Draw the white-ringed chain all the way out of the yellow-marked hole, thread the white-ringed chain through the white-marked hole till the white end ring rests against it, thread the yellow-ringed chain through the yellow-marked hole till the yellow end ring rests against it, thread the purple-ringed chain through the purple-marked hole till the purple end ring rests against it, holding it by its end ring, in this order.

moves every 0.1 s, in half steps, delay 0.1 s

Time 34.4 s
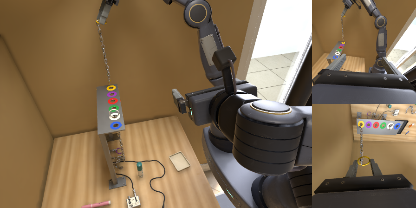C539 R447563454452586482536500407039e537557445 L525568347486532594598488518110e611550293

hold
hold
hold
hold
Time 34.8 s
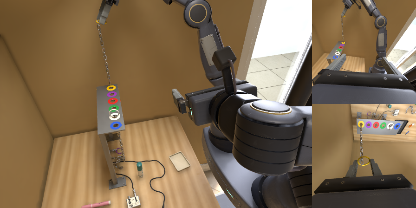C539 R447563454452586482536500407039e537557445 L525568347486532594598488518110e611550293

hold
hold
hold
hold
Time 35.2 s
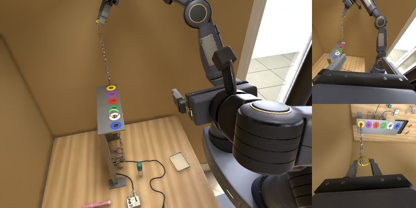C539 R447563454452586482536500407039e537557445 L525568347486532594598488518110e611550293

hold
hold
hold
R504506500
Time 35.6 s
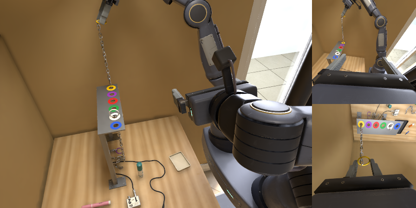C539 R447563454452586482536500407039e537557445 L525568347486532594598488518110e611550293

R504518500
R504532500
R504546500
R504562498500500498500
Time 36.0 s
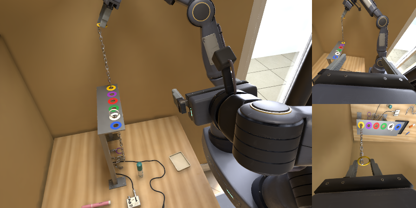C539 R447568454452586482536500407039e541555445 L525568347486532594598488518110e611550293

R504576498
R504592500501500496500
R504600500501500496500
R504604500501500496500
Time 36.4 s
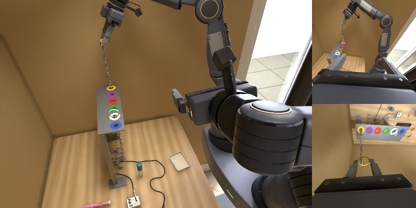C539 R447585454454587482536500407039e548553445 L525568347486532594598488518110e611550293

R504606501501500496500
R504602501503500496500
R504604500
R504602500501500496500e485510512
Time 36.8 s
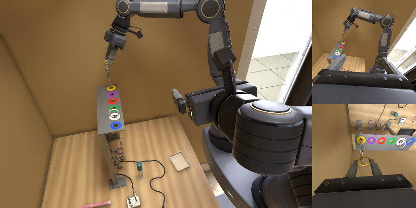C539 R447609454457589483536500407039e549553446 L525568347486532594598488518110e611550293

R504604500501500496500
R504590500501500496500
R504574498502500498500
R504548500
